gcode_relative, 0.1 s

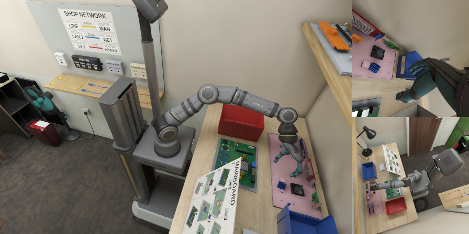R 595 -44 167, -23 -29 -93, 78 -63 0, 62, tips 13 2 104, 20 76 105, 6 76 105. Base. Camera 313 -545 839, -25 68 -69, 95 32 -3

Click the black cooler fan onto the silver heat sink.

G91 G1 X21.3 Y2.2 Z-9.5 A1.2 B-0.8 C3.9 S61.4
